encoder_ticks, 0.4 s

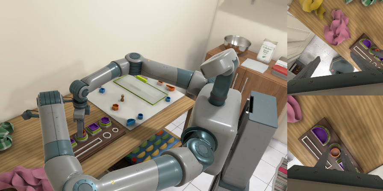R joints 93 4 -95 77 94 -86 48, 639 72 69, 0 0 -100, 41 -91 0, 47. L joints 111 59 -94 106 104 -100 76, 553 369 226, -1 0 -100, 48 -88 0, 128. Torso joints 640. Base. Camera 86 917 1023, 23 -78 -58, -93 -36 11
3105,2097,963,2920,3114,1075,2593,47,3307,2719,976,3252,3233,908,2915,128,640,0,0,2048

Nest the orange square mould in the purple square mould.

3134,2138,973,2971,3137,1057,2610,47,3305,2720,975,3254,3231,911,2916,128,643,0,0,2048
